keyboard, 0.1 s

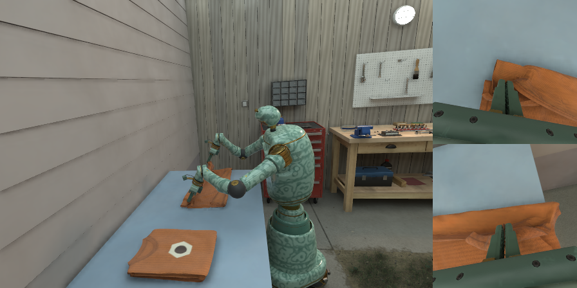R -106 588 1725, -49 87 6, 12 -1 99, 4. L -218 683 1279, -47 88 5, 12 2 99, 3. Base. Camera 723, -2 25 97, 100 7 0

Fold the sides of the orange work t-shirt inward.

R> a13 r2 w1 z2 L> x3
